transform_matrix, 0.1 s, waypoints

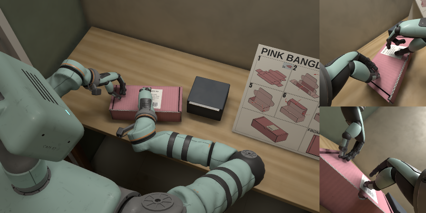R 495 -2 864, 61 22 -76, 72 26 65, 9, tips 13 23 105, 13 53 105, 5 37 62. L 478 87 857, -5 -37 -93, -98 18 -1, 6, tips 13 -30 104, 18 -49 105, 3 -48 105. Base. Camera -44 -327 1743, 49 26 -83, 40 -92 -5
right matrix: -0.336 0.719 0.608 0.495 0.942 0.257 0.216 -0.002 -0.001 0.645 -0.764 0.864; gripper: 0.009; thumb: 0.013 0.023 0.105; index: 0.013 0.053 0.105; middle: 0.005 0.037 0.062
left matrix: -0.167 -0.984 -0.053 0.478 -0.913 0.175 -0.367 0.087 0.371 -0.013 -0.929 0.857; gripper: 0.006; thumb: 0.013 -0.030 0.104; index: 0.018 -0.049 0.105; middle: 0.003 -0.048 0.105
base: 0.000 0.000 0.000

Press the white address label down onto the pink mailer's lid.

right matrix: -0.328 0.720 0.611 0.531 0.945 0.252 0.210 0.011 -0.003 0.646 -0.763 0.862; gripper: 0.014; thumb: 0.013 0.019 0.105
left matrix: -0.157 -0.985 -0.074 0.477 -0.912 0.173 -0.372 0.087 0.379 0.010 -0.925 0.850; gripper: 0.009; middle: 0.003 -0.052 0.108
